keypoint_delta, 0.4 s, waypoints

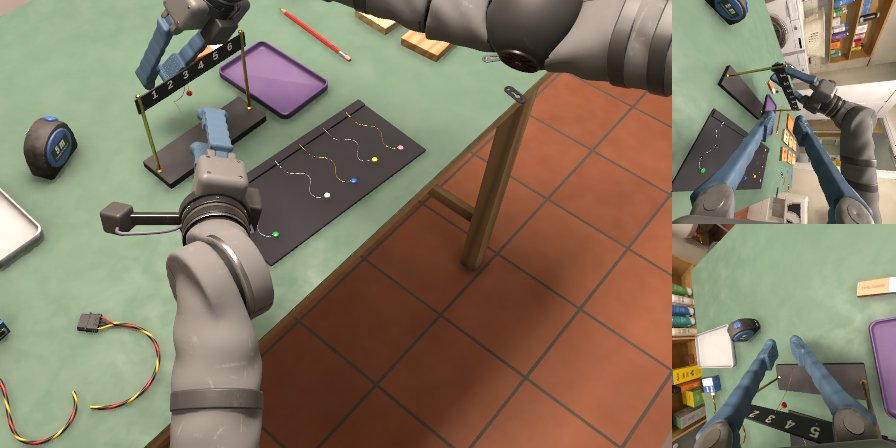R -236 654 738, -59 81 -1, 60 45 67, 21. L -139 592 562, -17 26 95, 27 -91 30, 30. Camera 748, 1 80 60, 100 -1 0

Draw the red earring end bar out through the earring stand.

R520420491496497493504503502 L500501501498499499499499499
